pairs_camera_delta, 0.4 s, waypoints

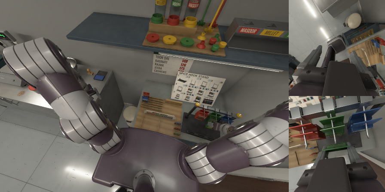R 497 210 751, 14 9 98, 95 27 -17, 62. L -336 32 678, -1 53 85, 81 -49 31, 94. Base. Camera 983, 0 -53 -85

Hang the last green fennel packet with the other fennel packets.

R: position x=+7 y=-16 z=+16 rotation rx=+0.0 ry=+0.3 rz=-0.2 grip=-5 | L: position x=+0 y=+0 z=+0 rotation rx=-0.1 ry=+0.1 rz=+0.0 | base forward=+0 left=+0 turn_left=+0.0
